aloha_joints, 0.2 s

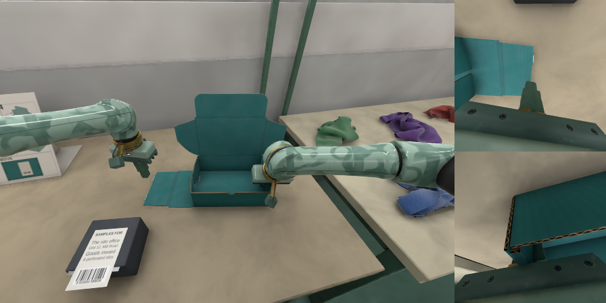R joints 98 33 -104 106 81 -83 106, 557 -129 822, 41 1 -91, 0 100 0, 9. L joints 107 46 -103 91 122 -96 65, 555 269 873, 0 -1 -100, 14 99 0, 0. Torso joints 240. Base. Head 0 41. Camera 192 1 1282, 76 0 -65, 0 -100 0
[1.865, 0.808, -1.802, 1.596, 2.127, -1.667, 1.136, 0.00, 1.703, 0.584, -1.810, 1.857, 1.408, -1.452, 1.844, 0.08, 0.240, 0.000, 0.000, 0.000, 0.001, 0.714]

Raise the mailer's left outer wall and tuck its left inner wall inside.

[1.820, 0.829, -1.818, 1.568, 2.075, -1.606, 1.206, 0.00, 1.689, 0.587, -1.815, 1.858, 1.362, -1.442, 1.852, 0.00, 0.239, 0.000, 0.000, 0.000, -0.002, 0.715]
